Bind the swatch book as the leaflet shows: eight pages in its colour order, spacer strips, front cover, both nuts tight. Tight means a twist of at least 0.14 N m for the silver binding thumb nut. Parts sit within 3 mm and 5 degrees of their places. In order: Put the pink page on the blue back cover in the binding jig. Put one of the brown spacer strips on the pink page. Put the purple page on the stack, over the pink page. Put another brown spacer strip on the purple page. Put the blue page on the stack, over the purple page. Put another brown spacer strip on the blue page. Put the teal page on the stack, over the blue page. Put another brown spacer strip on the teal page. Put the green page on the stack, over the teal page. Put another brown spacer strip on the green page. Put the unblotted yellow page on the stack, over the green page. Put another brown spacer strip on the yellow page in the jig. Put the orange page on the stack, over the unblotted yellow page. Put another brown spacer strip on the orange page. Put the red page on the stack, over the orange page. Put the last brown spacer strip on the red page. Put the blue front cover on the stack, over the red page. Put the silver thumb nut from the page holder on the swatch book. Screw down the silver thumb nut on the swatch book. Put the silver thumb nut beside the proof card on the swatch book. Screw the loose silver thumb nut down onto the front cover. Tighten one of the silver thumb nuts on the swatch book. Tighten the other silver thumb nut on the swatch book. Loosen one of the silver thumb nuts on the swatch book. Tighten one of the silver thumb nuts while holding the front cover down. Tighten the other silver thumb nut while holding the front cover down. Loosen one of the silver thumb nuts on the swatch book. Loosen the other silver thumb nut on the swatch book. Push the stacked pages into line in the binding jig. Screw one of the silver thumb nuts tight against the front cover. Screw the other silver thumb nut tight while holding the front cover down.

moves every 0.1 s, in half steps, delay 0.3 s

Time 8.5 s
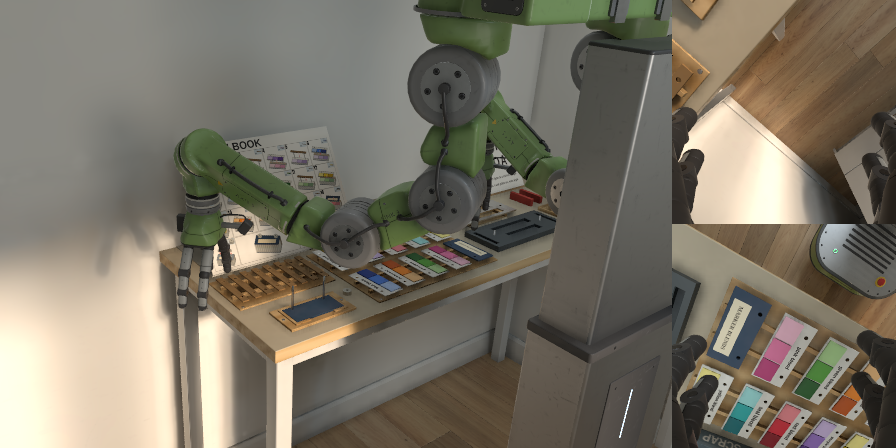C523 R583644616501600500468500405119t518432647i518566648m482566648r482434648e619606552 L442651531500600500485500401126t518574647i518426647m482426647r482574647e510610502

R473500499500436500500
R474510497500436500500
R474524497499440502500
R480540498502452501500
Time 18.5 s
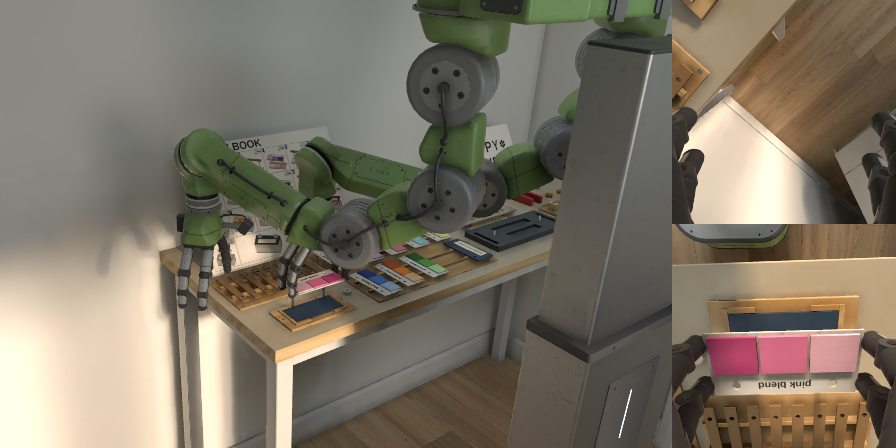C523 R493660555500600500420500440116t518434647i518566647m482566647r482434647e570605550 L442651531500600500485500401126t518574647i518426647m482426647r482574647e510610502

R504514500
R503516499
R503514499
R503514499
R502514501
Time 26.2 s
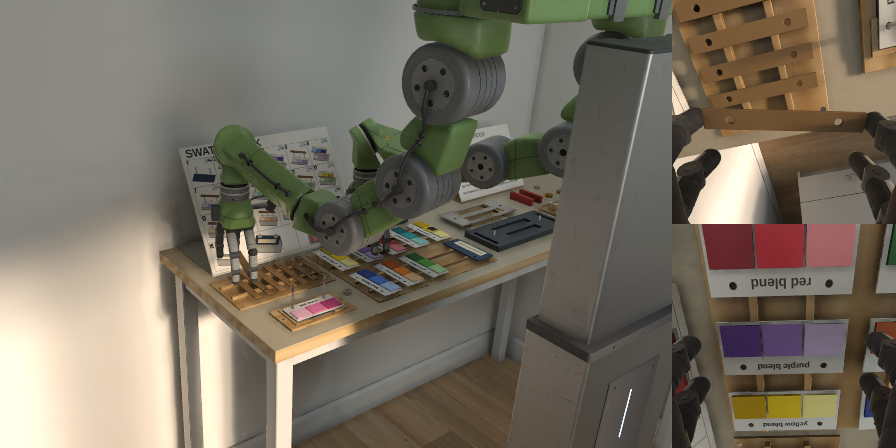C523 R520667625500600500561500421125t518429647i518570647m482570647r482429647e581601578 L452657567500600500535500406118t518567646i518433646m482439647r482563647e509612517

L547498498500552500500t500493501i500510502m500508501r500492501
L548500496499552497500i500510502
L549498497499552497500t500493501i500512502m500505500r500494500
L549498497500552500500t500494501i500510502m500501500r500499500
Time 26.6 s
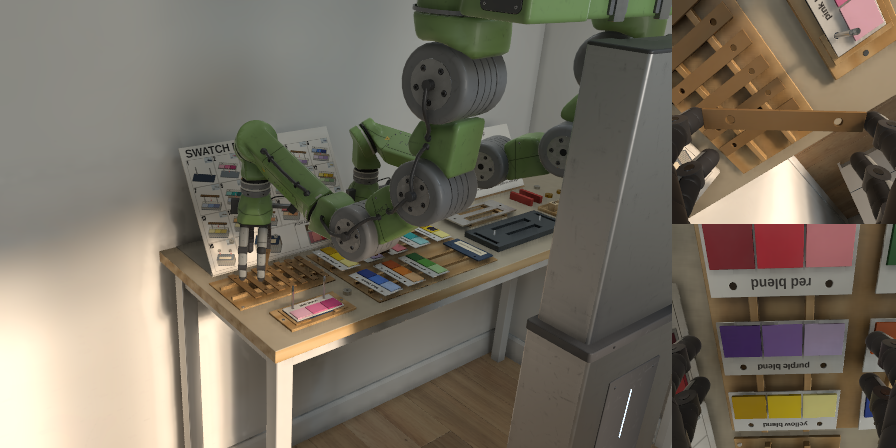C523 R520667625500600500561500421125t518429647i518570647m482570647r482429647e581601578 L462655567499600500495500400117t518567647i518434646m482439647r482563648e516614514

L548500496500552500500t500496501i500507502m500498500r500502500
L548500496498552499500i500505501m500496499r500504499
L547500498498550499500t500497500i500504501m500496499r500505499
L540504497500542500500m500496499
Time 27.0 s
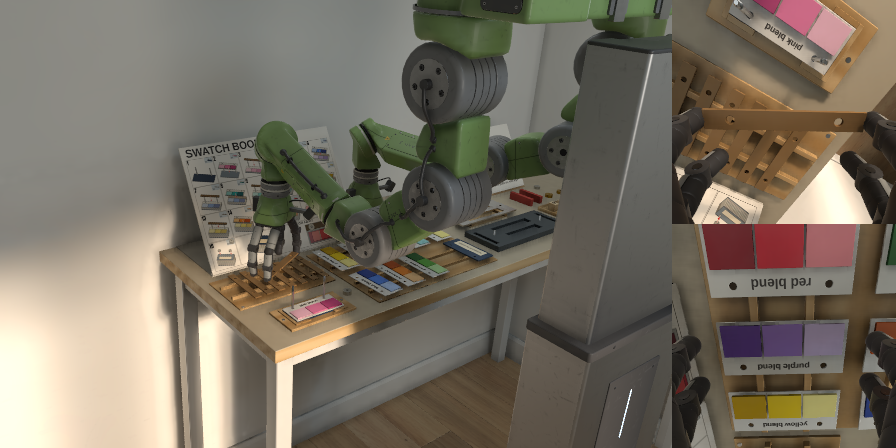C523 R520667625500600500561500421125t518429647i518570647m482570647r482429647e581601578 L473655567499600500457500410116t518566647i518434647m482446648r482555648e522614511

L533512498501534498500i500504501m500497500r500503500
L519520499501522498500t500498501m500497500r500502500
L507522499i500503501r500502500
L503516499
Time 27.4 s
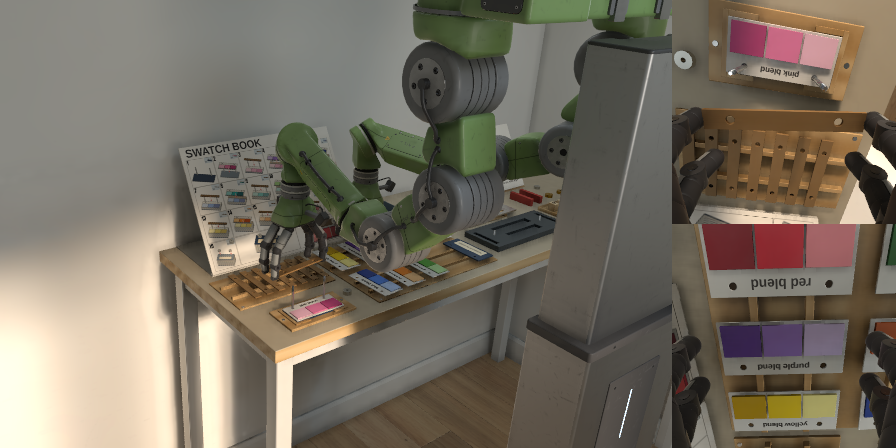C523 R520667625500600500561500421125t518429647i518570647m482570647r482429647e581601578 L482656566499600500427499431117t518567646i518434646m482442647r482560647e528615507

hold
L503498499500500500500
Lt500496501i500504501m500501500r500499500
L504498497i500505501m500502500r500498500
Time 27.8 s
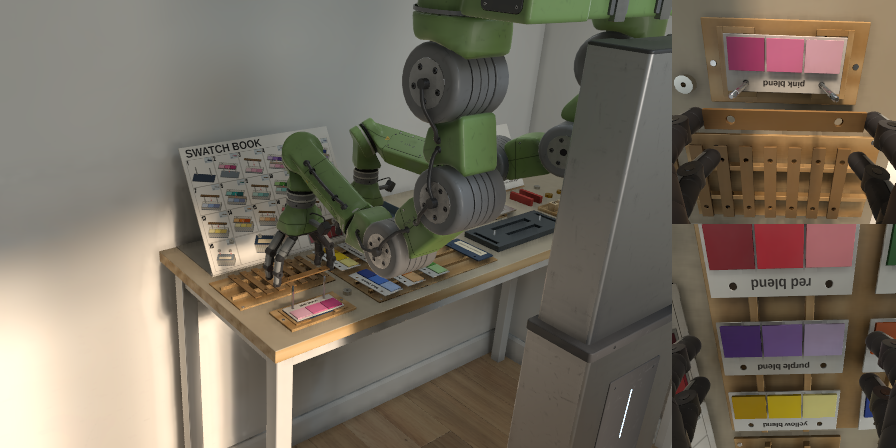C523 R520667625500600500561500421125t518429647i518570647m482570647r482429647e581601578 L485660566500600500421500439118t518567646i518434646m482440647r482563647e529617506

L507500492i500506501
L510500490
L512500486i500505501
L512500486t500497500i500504501m500499500r500501500
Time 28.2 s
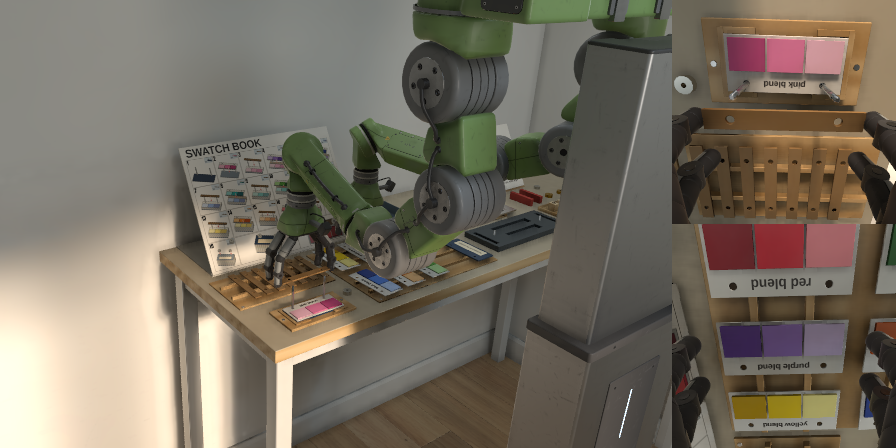C523 R520667625500600500561500421125t518429647i518570647m482570647r482429647e581601578 L485660566500600500421500439117t518566647i518433646m482440647r482562647e529617505

hold
Li500503501m500498500r500502500
Lt500498501
L501500498
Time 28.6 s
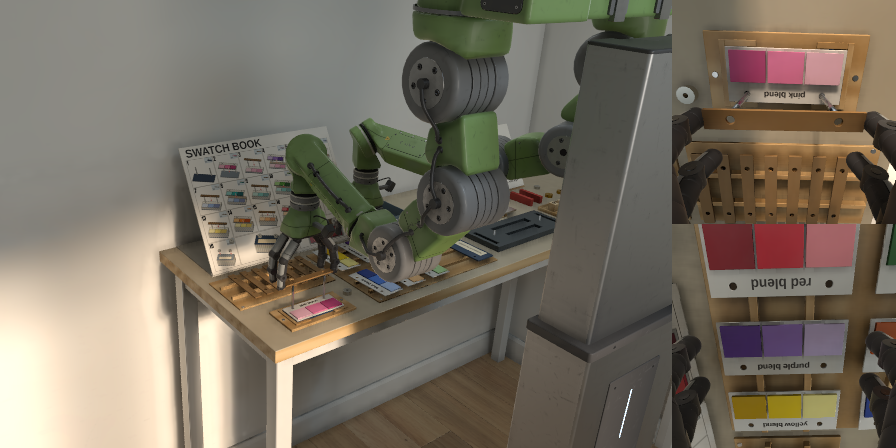C523 R520667625500600500561500421125t518429647i518570647m482570647r482429647e581601578 L487660564500600500421500439117t518566647i518434646m482441647r482561647e531617503

hold
L503506499t500497501i500504501r500499500
L503512499t500495501i500506501m500502500r500497500
L503514499i500507501m500503500
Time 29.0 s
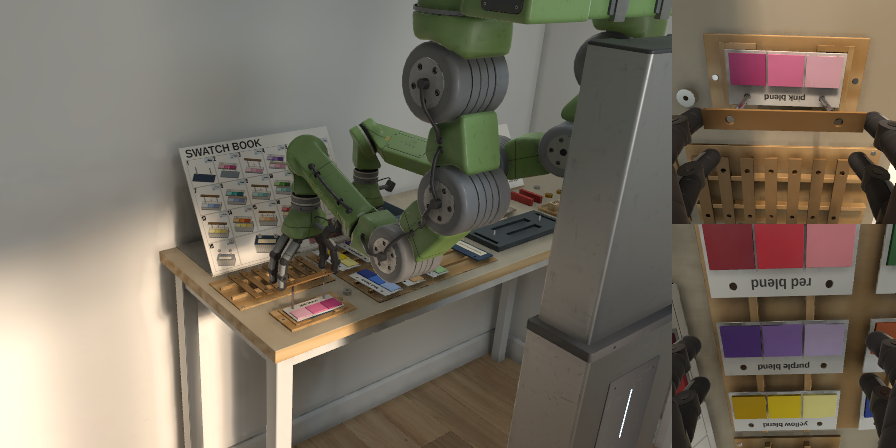C523 R520667625500600500561500421125t518429647i518570647m482570647r482429647e581601578 L487661563500600500421500439118t518567646i518433646m482439647r482563647e531617503

R501500498 L501514498t500495501m500504501r500497501
R501508498 L501514498t500496500m500502500r500499500
R503516499 L501516498t500497500i500505501m500499500r500501500
R503522499 L501528498
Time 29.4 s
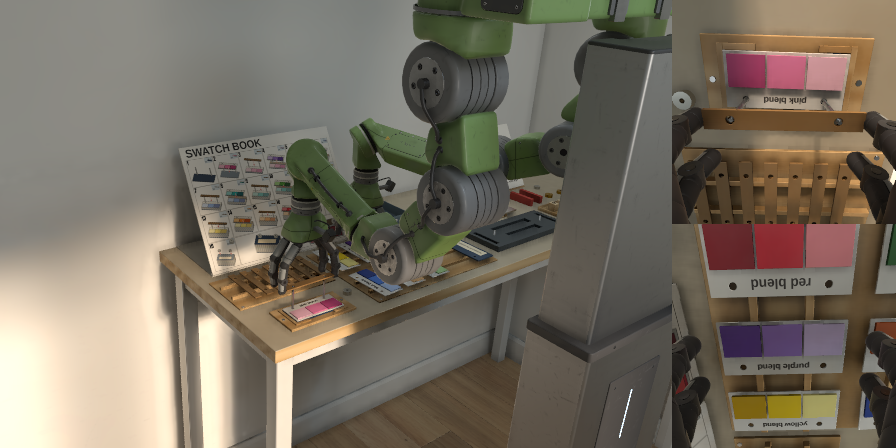C523 R520667625500600500561500421125t518429647i518570647m482570647r482429647e581601578 L487663563500600500421500439117t518566647i518434646m482441647r482561647e531618502

R503526499 L503538499t500497501i500504501m500497500r500502499
R503524499 L503536499t500498501r500502500
R501518498 L503526499i500503501
R501508498502500501500 Lr500502500
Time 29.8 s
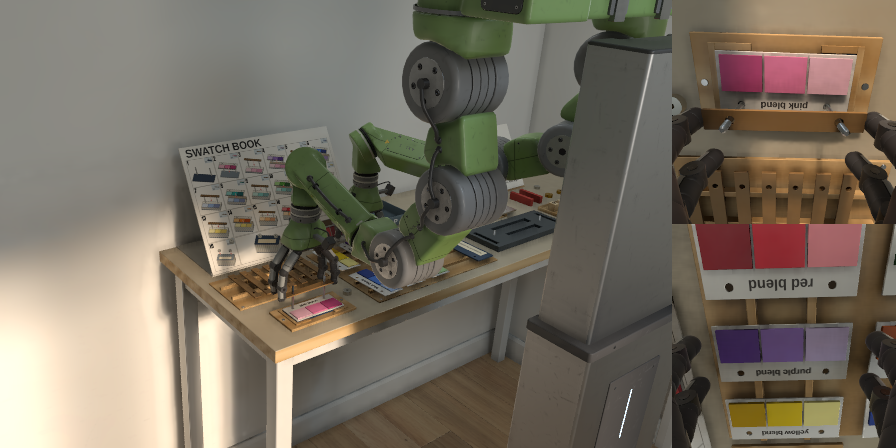C523 R520671625500600500561500421125t518429647i518570647m482570647r482429647e581601578 L487668563500600500421500439117t518567646i518434646m482442647r482560648e532620502

hold
R503498499 L502500496
Rt500503500i500497500m500497500r500503500 Li500502501
Rt500505500i500495500m500495500r500505500 Lt500499500i500501500
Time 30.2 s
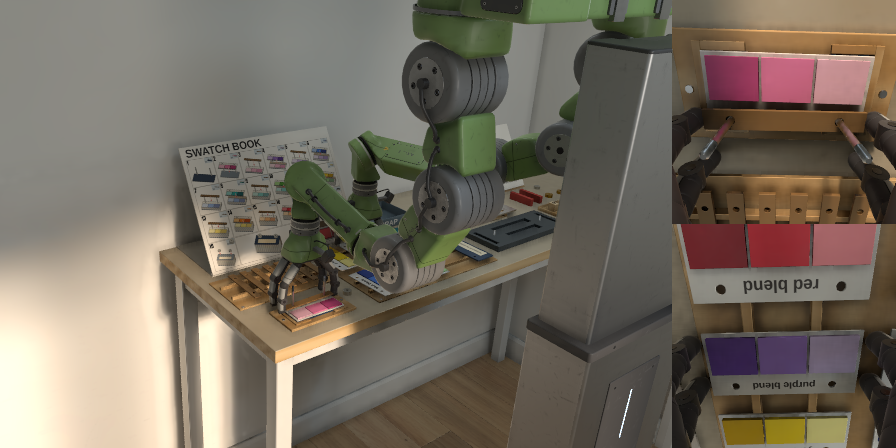C523 R520675625500600500561500421125t518429647i518570647m482570647r482429647e581602578 L487674563500600500421500439118t518567646i518434646m482440647r482563648e532621501

Rt500505500m500495500r500505500 Lt500501500i500499500
Rt500504500i500496500m500495500r500505500 Lt500502500i500499500m500498500r500501500
Rt500501500i500496501m500496501r500504501 Lt500503500i500498500m500497500r500503500
Rt500504502i500490503m500490503r500509503 Lt500503500i500498500m500496500r500503500
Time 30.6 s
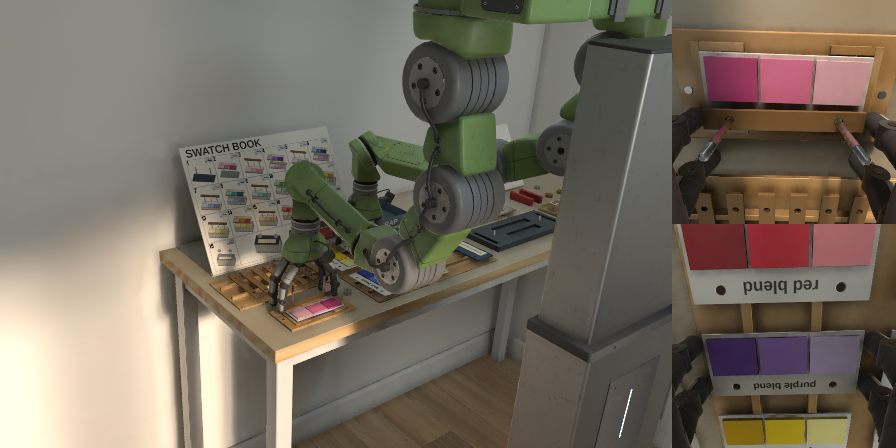C523 R520675626500600500561500421118t518433647i518567647m482567647r482433647e581603578 L487674563500600500421500439118t518567646i518433646m482440647r482563647e532621501

Rt500505502r500510503 Lt500506500i500495500m500492500r500506500
Lt500503500i500497501m500493500
Ri500492502m500492502 Lt500501500m500494499r500504499
Lt500498500
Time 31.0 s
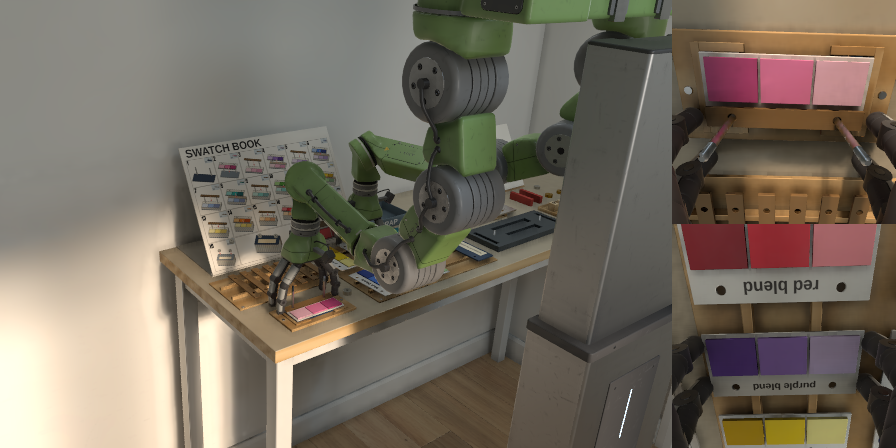C523 R520675626500600500561500421116t518433647i518565647m482565647r482433647e581603578 L487674563500600500421500439124t518571646i518430646m482436647r482566647e532621501

Li500501500
Lr500501500
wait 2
R501486498 L500486500
R501472498 L500470500
R499454490500506500500 L503452499
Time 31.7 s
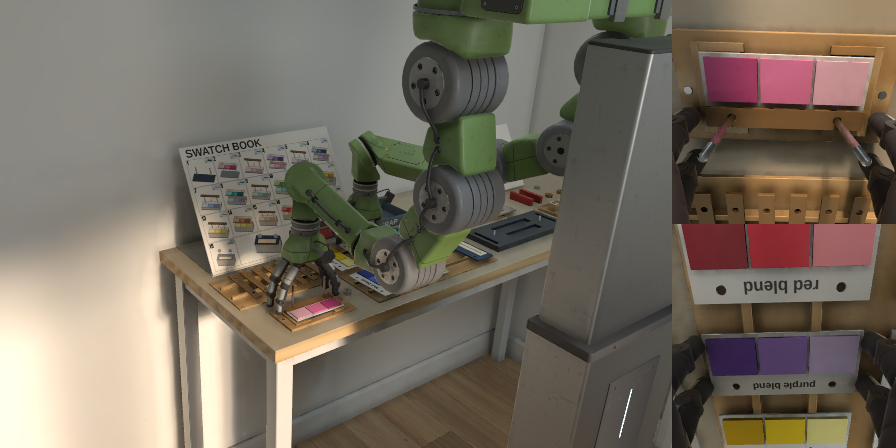C523 R520675626500600500561500421116t518433647i518565647m482565647r482434647e581603578 L487674563500600500421500439126t518572646i518428647m482429647r482571647e533621501

R495442479500512500500 L500438496499498502500
R486450454500528500500 L484432487498490499500
R476466430498544499500 L464436474498480499500
R469476419498552499500 L441460459500468500500
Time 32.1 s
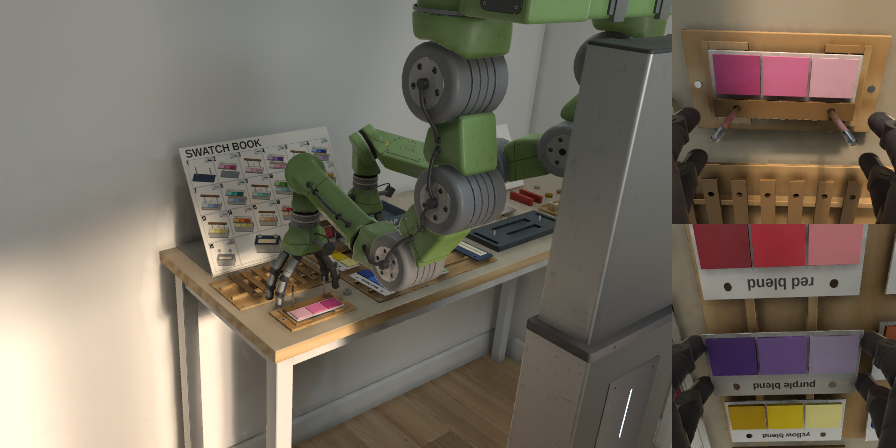C523 R520669625500600500559500420116t518433647i518565647m482565647r482434647e581602578 L487668563500600500421500439126t518572646i518428646m482429647r482571647e532620502

R467478418500552500500 L422486446500458500500
R470480418498552499500 L414498440498454499500
R470482418498552499500 L414498440497452501500
R470484418500552500500 L416498441499452502500
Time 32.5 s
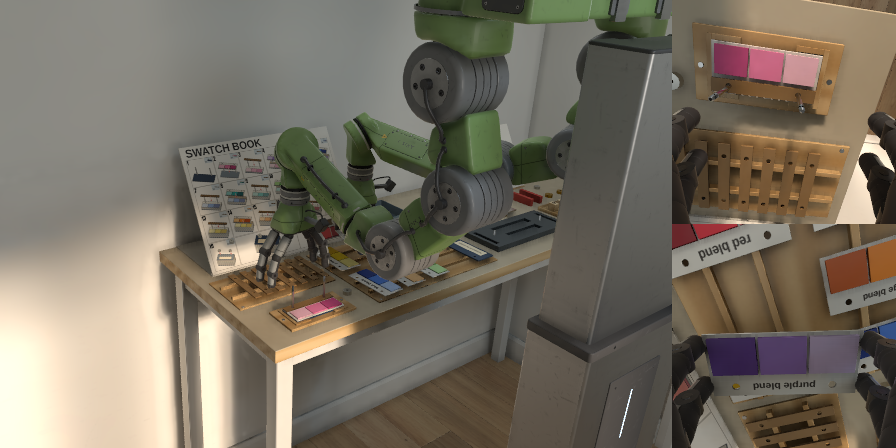C523 R515661612500600500534501406116t518433647i518565647m482565647r482434647e581602572 L480656558500600500430500428126t518572646i518428646m482429647r482571647e529616503

R471486418500552500500 L420498443499456502500
R471490418497552501500 L429496450499462502500
R471492418497552501500 L443498458499468502500
R471496418500552500500 L462498470499476502500
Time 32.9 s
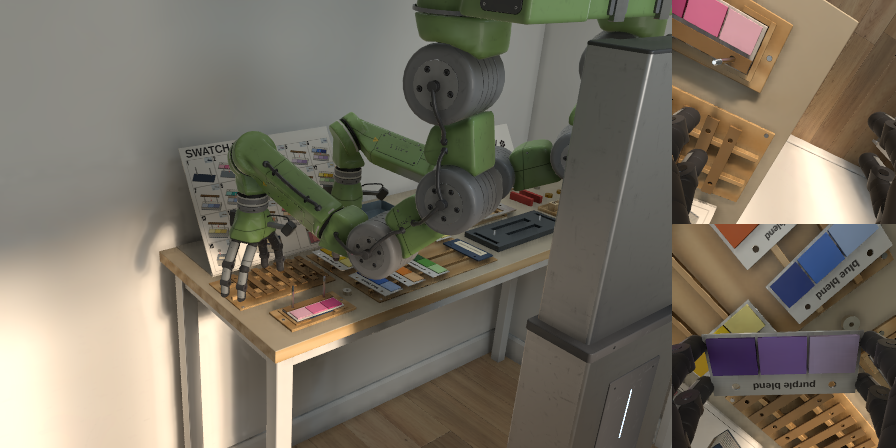C523 R508657594500600501495501400116t518433647i518565647m482565647r482434647e579603564 L460656545501600500460500408126t518572646i518428646m482429647r482571647e521615503

R471498418499552502500 L477498480499484502500
R473498419499552502500 L489496492
R474500422499550502500 L499496497499498502500
R477504433499544502500 L503498499
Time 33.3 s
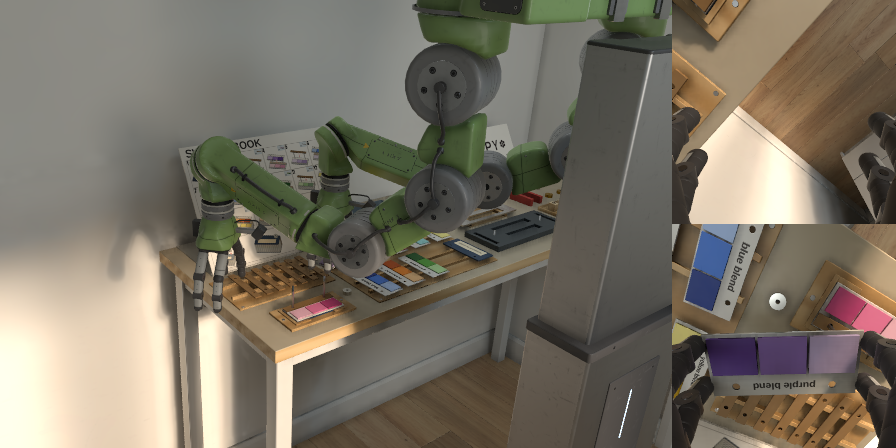C523 R501656576501600501457501410116t518433647i518565647m482565647r482434647e575604558 L447656536501600500484500401126t518572646i518428646m482429647r482571647e513614503

R481510447497536501500
R489518469497520501500
R498524487499508502500
R504516497
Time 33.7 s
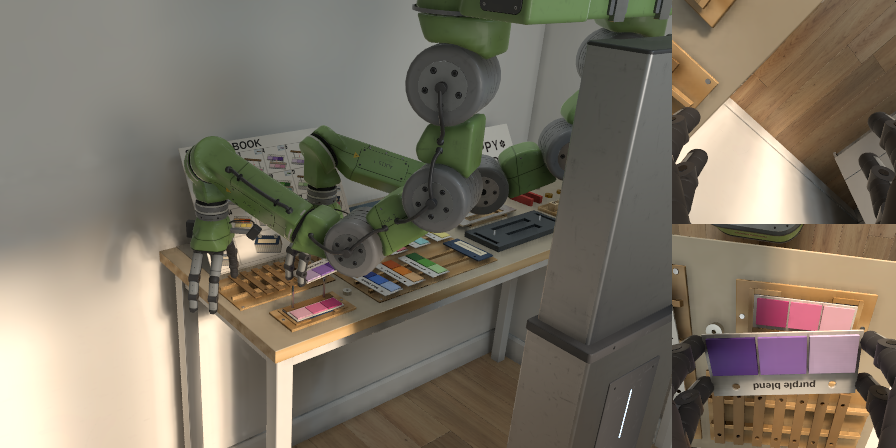C523 R495656560500600501427501432116t518433647i518565647m482565647r482434647e571604552 L445655535500600499487500401126t518572646i518428646m482429647r482571647e512614503

hold
hold
hold
R501500498
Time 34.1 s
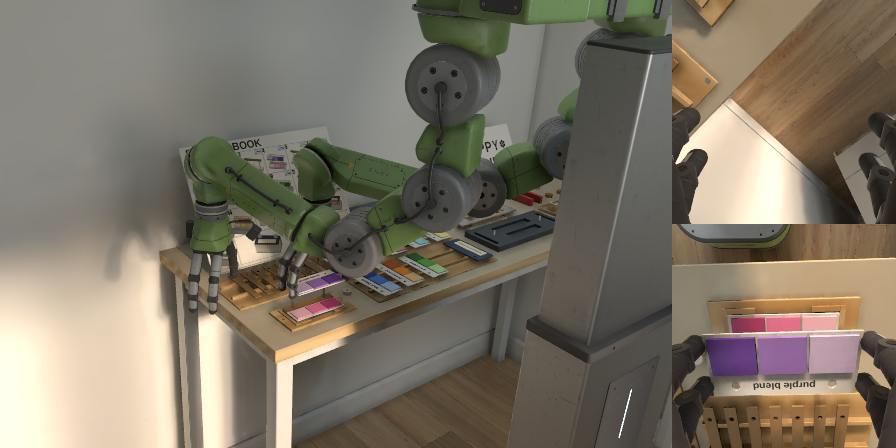C523 R493661555500600500420500439116t518433647i518565647m482565647r482434647e570605550 L445656535500600499487499401126t518572646i518428646m482429647r482571647e512614503

R501504498
R503506499
R504508500
R503510499
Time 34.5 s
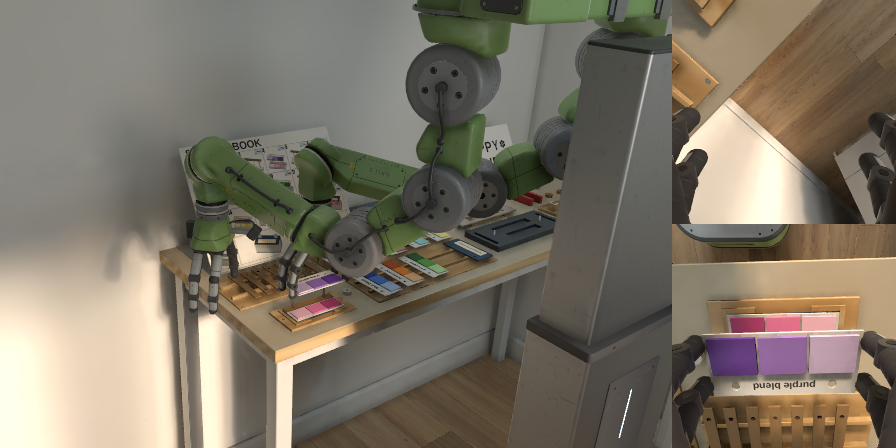C523 R493661555500600500421500439116t518433647i518565647m482565647r482434647e570605550 L445655535500600499487499401126t518572646i518428646m482429647r482571647e512614503

R503512499
R503512499
R503514499
R503530499
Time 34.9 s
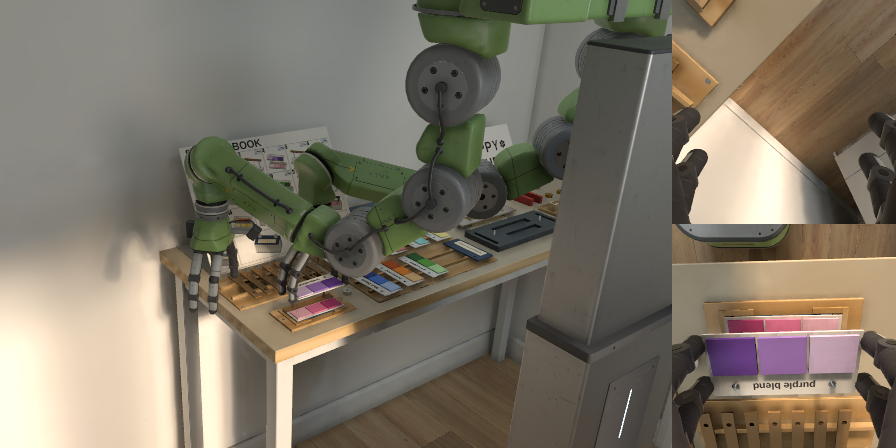C523 R493663555500600500421500439116t518433647i518565647m482565647r482434647e570606550 L445655535500600499487499401126t518572646i518428646m482429647r482571647e512614503

R503544499
R504538500
R502524501t500504501i500495501m500494501r500508502
R502512501t500501500i500498500m500498500r500503500
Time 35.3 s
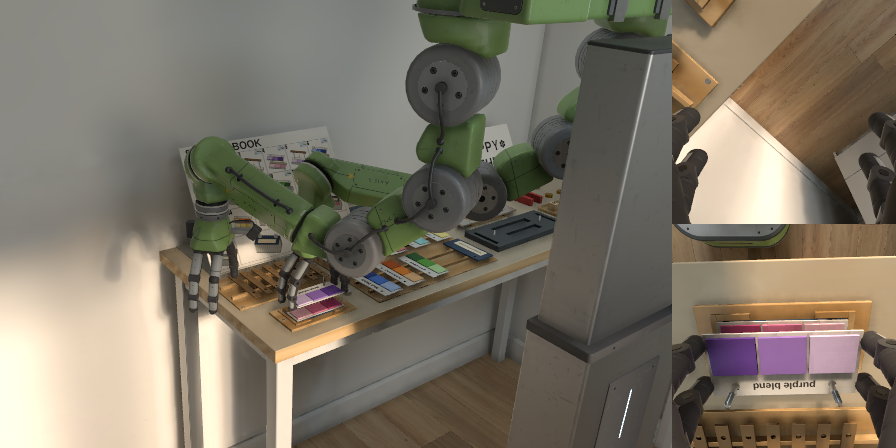C523 R493669555500600500421500439116t518433647i518565647m482565647r482434647e570606550 L445655535500600499487499401126t518572646i518428646m482429647r482571647e512614503

Rt500499500i500501500m500501500r500499500
Rt500498500i500501500m500501500r500498500
Rt500498500i500502500m500502500r500498500
Rt500498500r500498500
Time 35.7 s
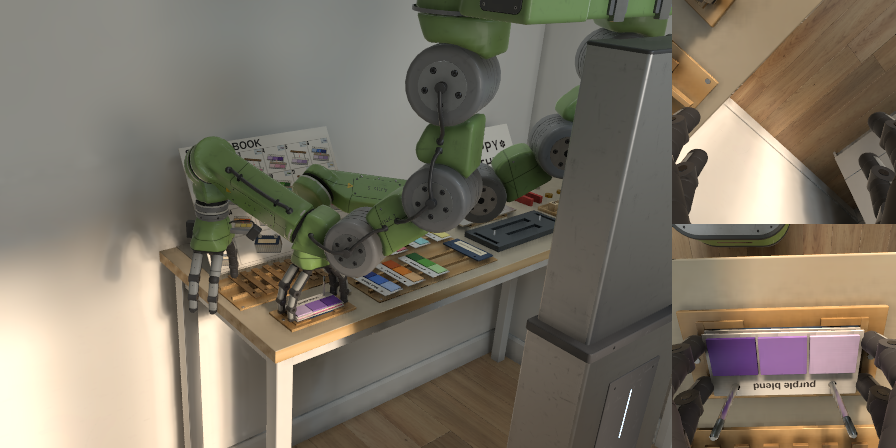C523 R493674555500600500421500439117t518433647i518566647m482566647r482433647e570607550 L445655535500600499487499401126t518572646i518428646m482429647r482571647e512614503

hold
Ri500501500
Ri500501501
hold
hold
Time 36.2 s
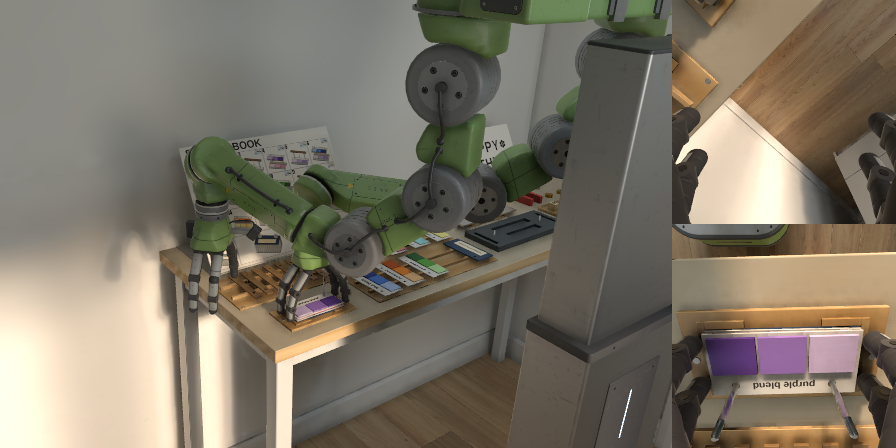C523 R493674555500600500421500439124t518430647i518570647m482568647r482430646e570608550 L445655535500600499487499401126t518572646i518428646m482429647r482571647e512614503

Ri500499500
hold
R503496499
R503486499i500499500 L503500506502496501500
R503470499 L506502515502490501500
R503448499i500501500m500501500 L506504526500484500500
R504430502500498500500m500502500 L508508536500480500500
R513430509501486498500i500502499 L507512545499474502500
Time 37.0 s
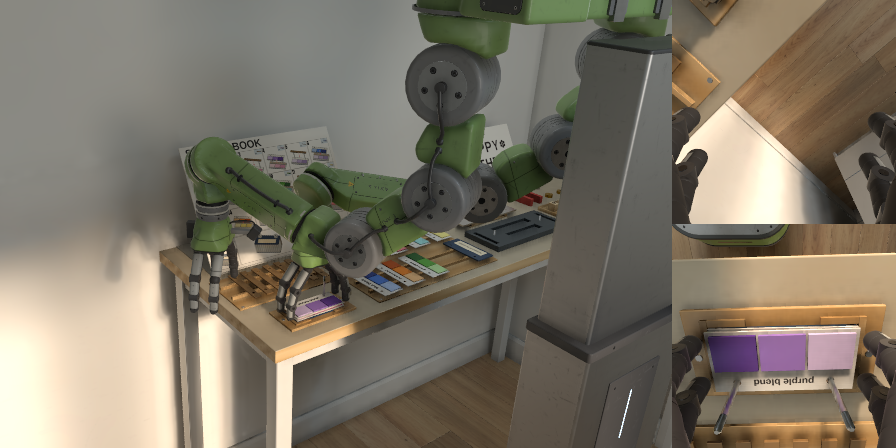C523 R493672555500600500421500439123t518430647i518569647m482568647r482430646e570608550 L446656536500600500489500401126t518572646i518428646m482429647r482571647e513614503

R525442521501470498500 L511516551499468502500
R536466531498456499500 L512516557502466501500
R540488535499448497500 L511514559502464501500
R542498536501444498500 L511514559502464501500
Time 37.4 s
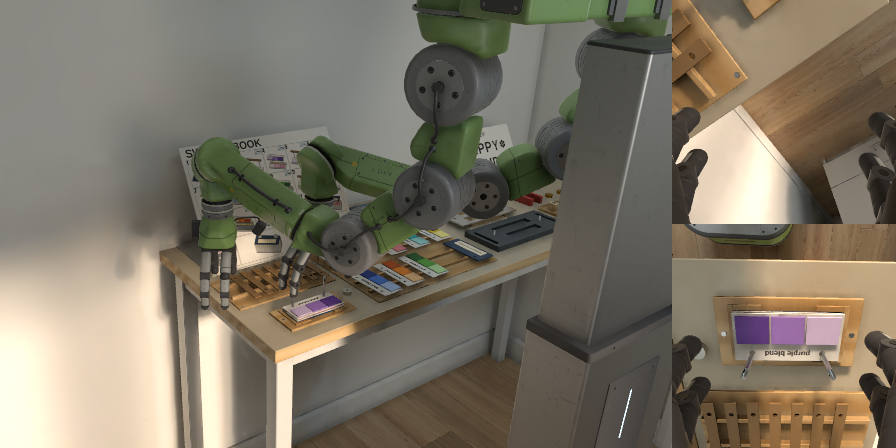C523 R494658557500600500425500434124t518430647i518570647m482570646r482430646e571606550 L447658544500600499507499400126t518572646i518428646m482429647r482571647e511615506

R543498537501444498500 L510516558502464501500
R543500537501446498500 L511516556502466501500
R542500536501446498500 L512514554502468501500
R543500535500444500500 L510512549502470501500
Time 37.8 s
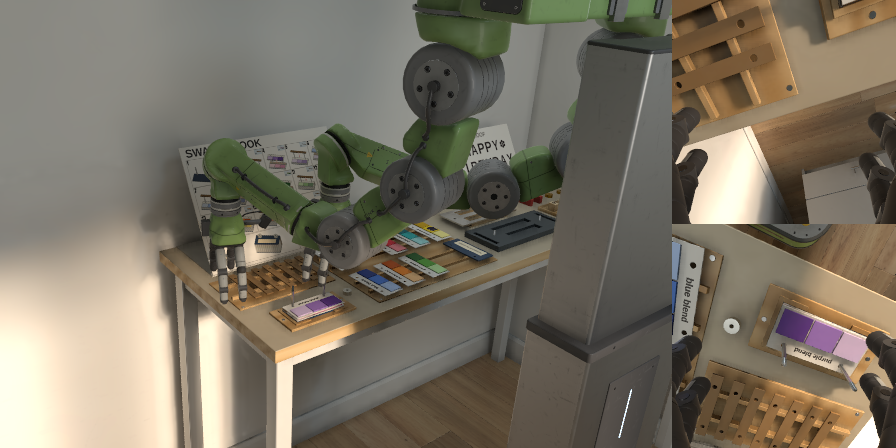C523 R502655564500600500457500410125t518430647i518570646m482571647r482430646e577606553 L449662557500600499533499406126t518572646i518428646m482429647r482571647e510615512

R543498535500444500500 L509510539502476501500
R542502536501446498500 L505506528502482501500
R542506536501446498500 L504504518502488501500
R542514536500446500500
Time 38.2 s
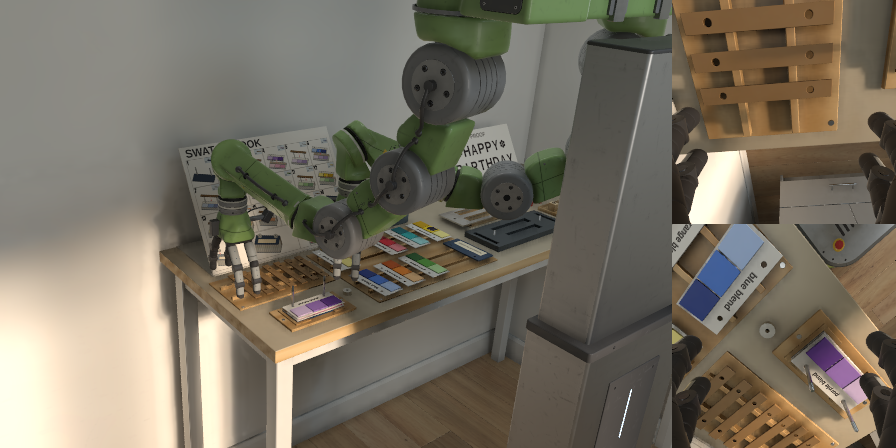C523 R511656572499600500497500400125t518430647i518570646m482571647r482430646e585607555 L450666569500600499555499416126t518572646i518428646m482429647r482571647e508614518

R542524536500446500500 L504498502
R538534530501452498500 L503496499500500500500
R531538523503462499500 L503498499
R520536518502474501500
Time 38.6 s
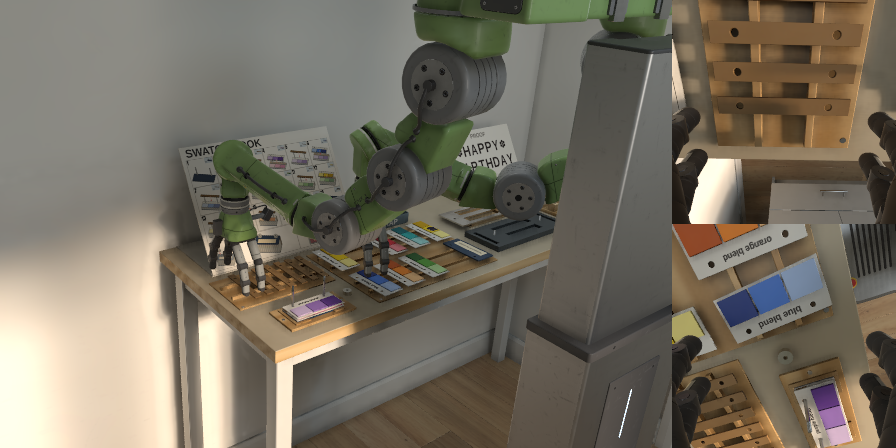C523 R520658581500600499537500407125t518430647i518570646m482571647r482430646e592608556 L450667572500600500561500420126t518572646i518428646m482429647r482571647e507613520

R513530509500486500500
R507516504500494500500
hold
hold
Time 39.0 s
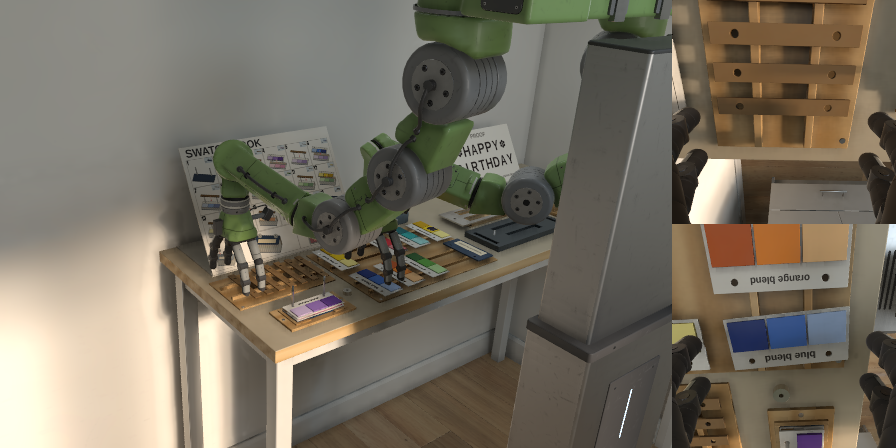C523 R525666586500600500560500420125t518430647i518570646m482571647r482430646e597610557 L451667572500600500561500420126t518572646i518428646m482429647r482571647e507613520

hold
L503506499
L503516499
L503524499
L501526498
L500522500
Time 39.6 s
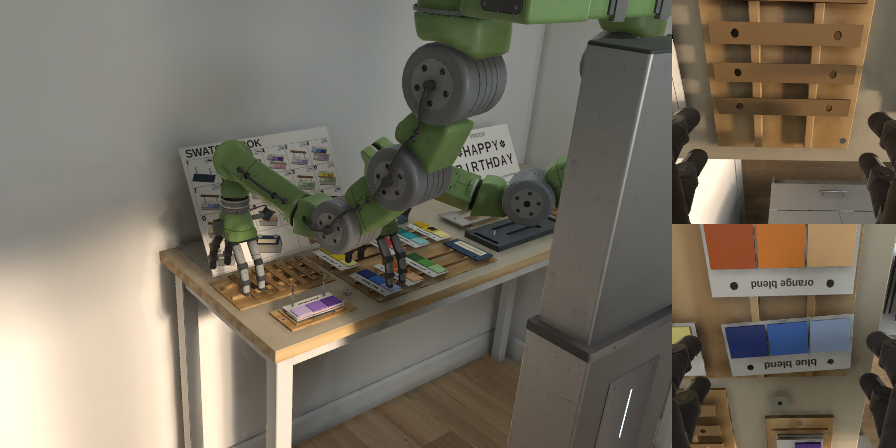C523 R526667586500600500561500421125t518430647i518570646m482571647r482430646e597611557 L451668572500600500561500420126t518572646i518428646m482429647r482571647e507613520

L503518499
hold
L503500499
hold
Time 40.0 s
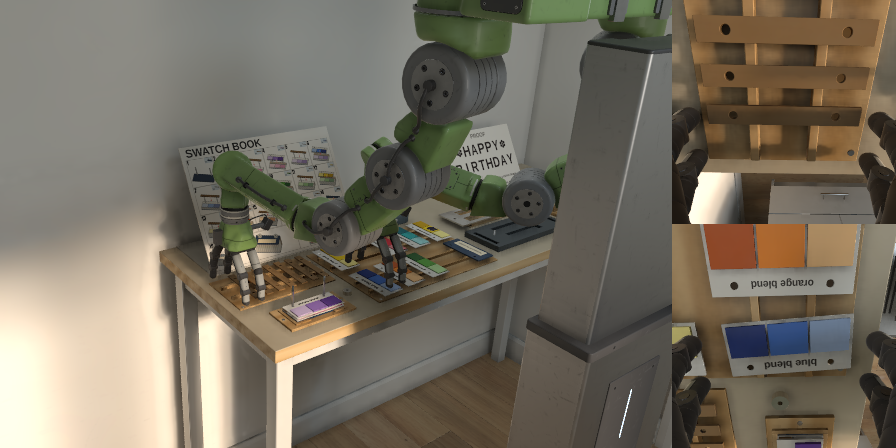C523 R526667586500600500561500421125t518430647i518570646m482571647r482430646e597611557 L450673572500600500561500420126t518572646i518428646m482429647r482571647e507614520

Lt500496500i500503500m500503500r500497500
Lt500494500i500505500m500505500r500495500
Li500505500m500505500
Lt500496500i500505500m500504500r500496500
Lt500500501i500503501m500503501r500498501
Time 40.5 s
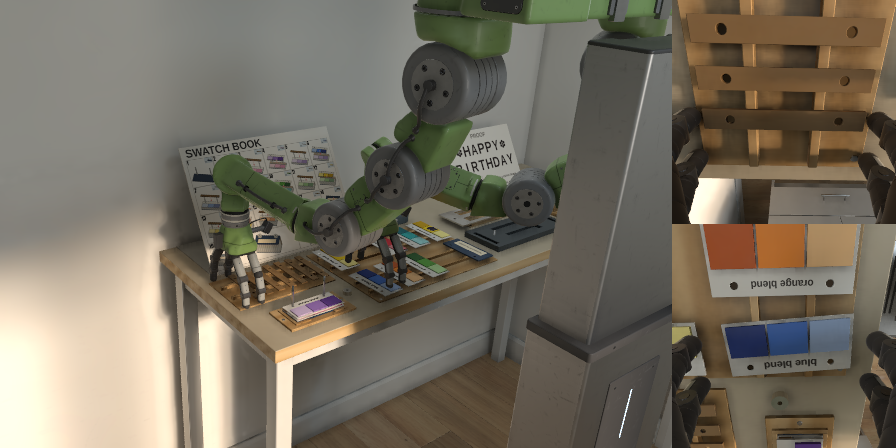C523 R526667586500600500561500421125t518430647i518570646m482571647r482430646e597611557 L450675572500600500561500420124t518569646i518430647m482431647r482570647e508614520

Lt500496502i500509503m500508502r500493502
Lt500495502i500509503r500492502
Lt500493501i500510502m500508501r500492501
Lt500492501m500504500
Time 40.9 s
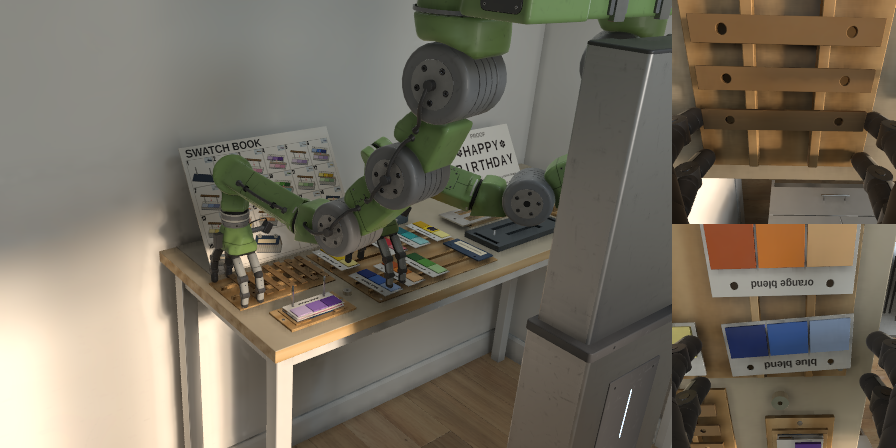C523 R526667586500600500561500421125t518430647i518570646m482571647r482430646e597611557 L450675572500600500561500420118t518567646i518433646m482436647r482565647e508614520

Lr500497500
R501500498 Li500510501m500501500r500499500
L503498499t500495501i500509502m500499500r500501500
L503488499t500496501i500507502m500497500r500503500
L503474499t500497501i500505502m500496500r500502500
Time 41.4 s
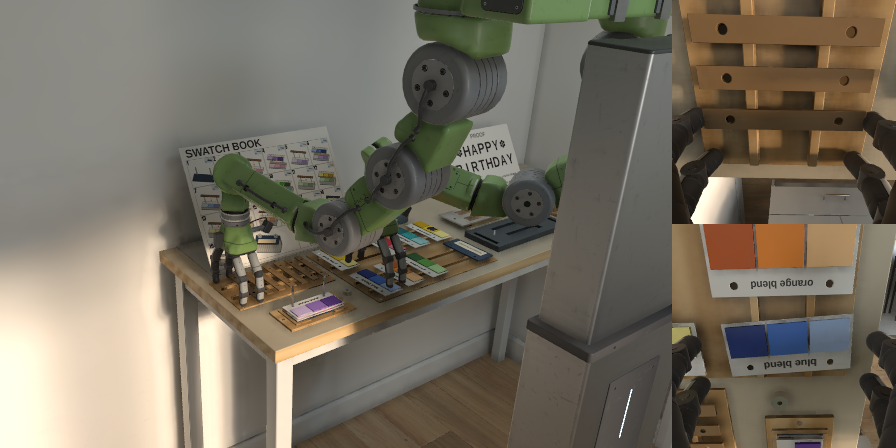C523 R526667586500600500561500421125t518430647i518570646m482571647r482430646e597611557 L450674572500600500561500420116t518566647i518434647m482442648r482559648e508614520

L505452498500504500500t500498501i500504501m500498500r500502500
L511436497500512500500
L525436495500528500500t500496501i500506501m500503500r500499500
L539444491500542500500t500493501i500509501m500505500r500496500
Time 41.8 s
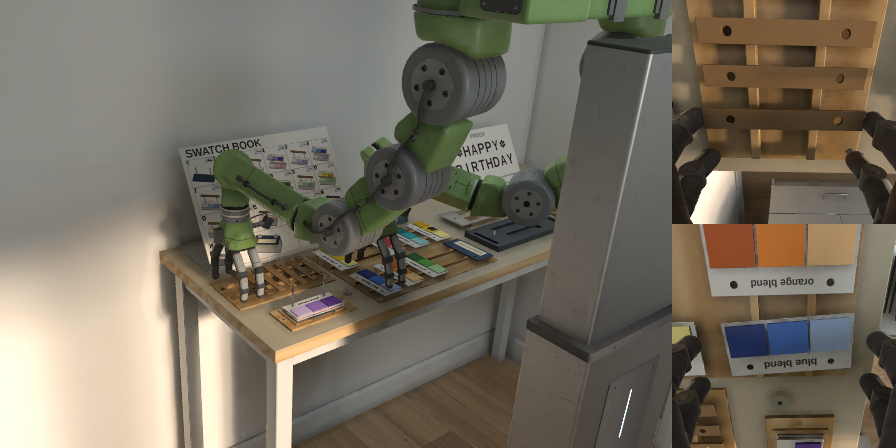C523 R525667586500600500561500421125t518430647i518570646m482571647r482430646e597611557 L451671572500600500560500420117t518566647i518434647m482439648r482561648e508614520

L544458490498550499500i500509502m500506501r500495501
L544472490498554499500t500491501i500511501m500506500r500494500
L544486490498554499500t500494501i500509502m500502500r500498500
L545494488498554499500t500495501i500507501m500498500r500502499
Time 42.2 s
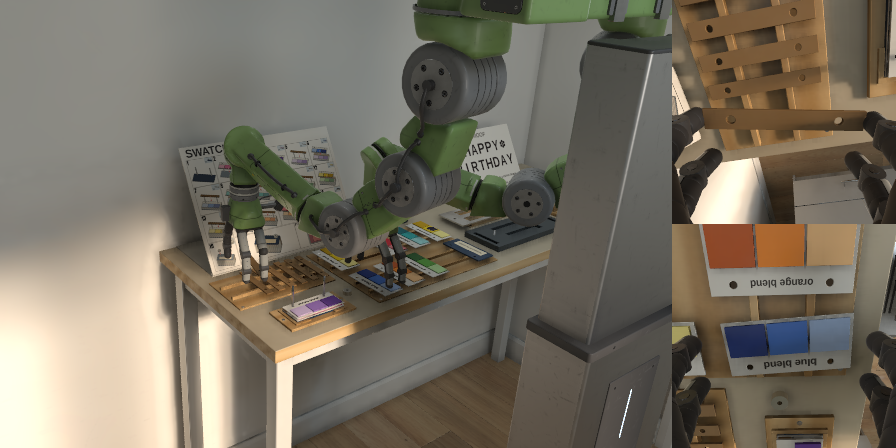C523 R526667586500600500561500421125t518430647i518570646m482571647r482430646e597611557 L456658571499600501540501408116t518566647i518434647m482442648r482559648e510614518

L545496488498552499500t500496500i500506501m500495499r500505499
L544498490498552499500t500497500i500505501m500495499r500505499
L542500489498552499500m500496499r500504499
L545500488500552500500i500504501
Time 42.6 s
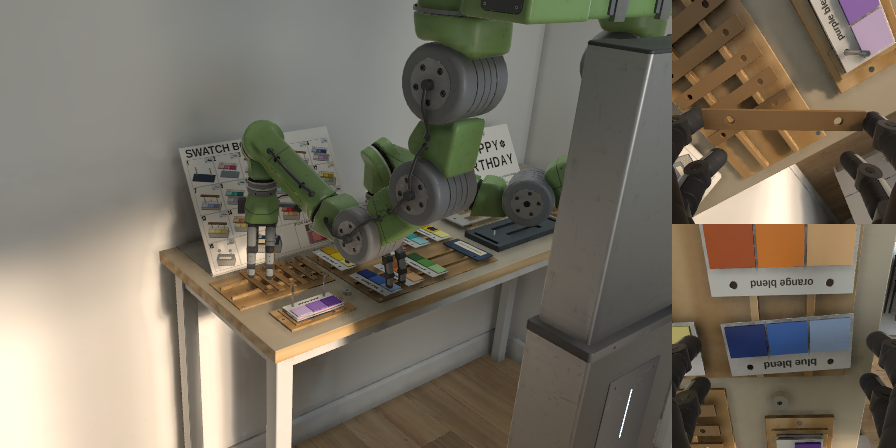C523 R526667586500600500561500421125t518430647i518570646m482571647r482430646e597611557 L466656568499600500500500400116t518566646i518434646m482444648r482557648e516615515

L545498488501552498500t500498501m500498500r500502500
L544498490499552497500m500498500r500502500
L544500490498552499500
L542502489500550500500i500503501
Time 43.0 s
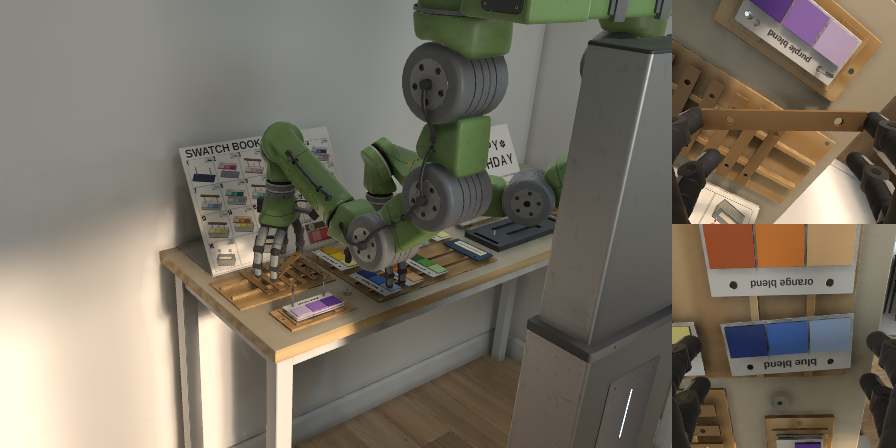C523 R526667586500600500561500421125t518430647i518570646m482571647r482430646e597611557 L475655566499600500461500408117t518566646i518434646m482440647r482561647e523616511

L537504491500544500500
L530510491500534500500
L519518494498520499500t500496501i500505501m500501500r500499500
L508524498498508499500i500506501m500502500r500498500
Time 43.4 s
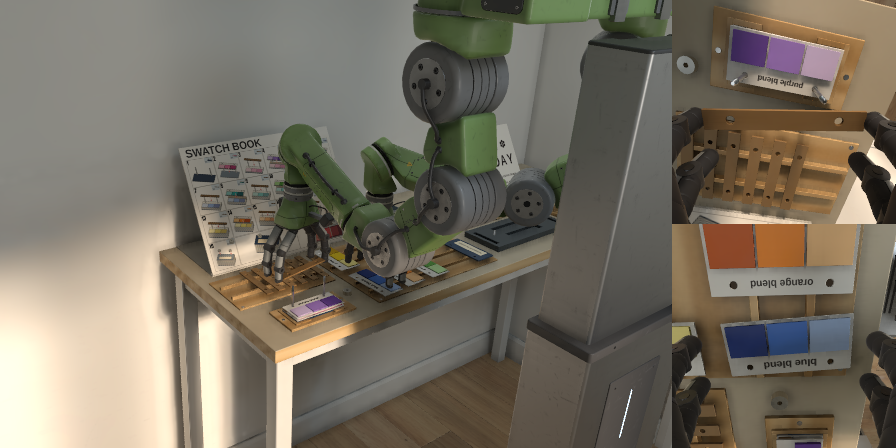C523 R526667586500600500561500421125t518430647i518570646m482571647r482430646e597611557 L484656564500600500430500429117t518567646i518434646m482438647r482563647e528616506

L503516499t500495501i500507501m500503500r500497500
Lt500496501m500502500
Li500505501m500500501r500500501
Lt500497501m500499500r500502500
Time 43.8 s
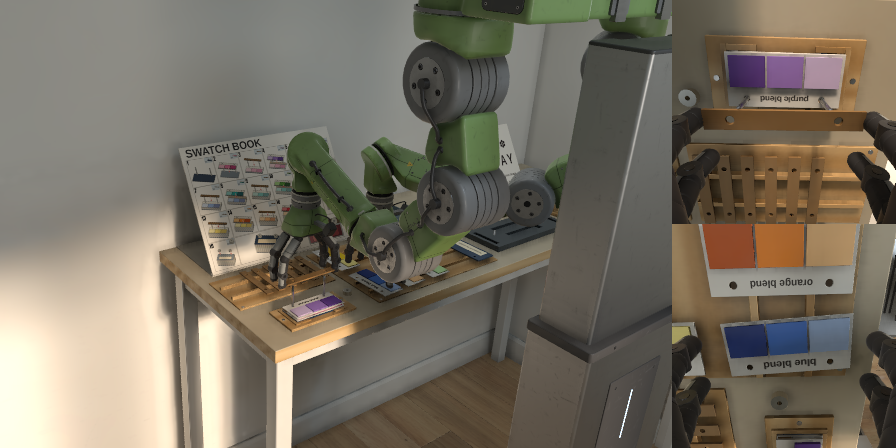C523 R526667586500600500561500421125t518430647i518570646m482571647r482430646e597611557 L487660563500600499421499439117t518566646i518434646m482439647r482561647e531617503

L503500499i500504502m500498500
L503508499502502501500t500497500i500503501
L502514501r500501499
L500516500
R503500499 L500516500t500498501r500501500
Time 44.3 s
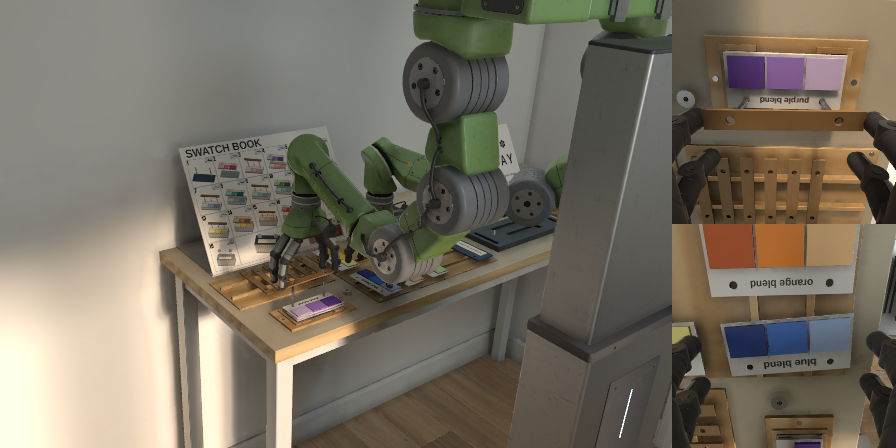C523 R526667586500600500561500421125t518430647i518570646m482571647r482430646e597611557 L487660563500600500421500439117t518567646i518434646m482439647r482562647e531618503

R504506497500496500500 L501514498m500499500
R506514497500494500500 L503514499
R506522497500492500500 L504528497i500504501
R506528497500492500500 L501540498t500495501i500507501m500503500r500497500
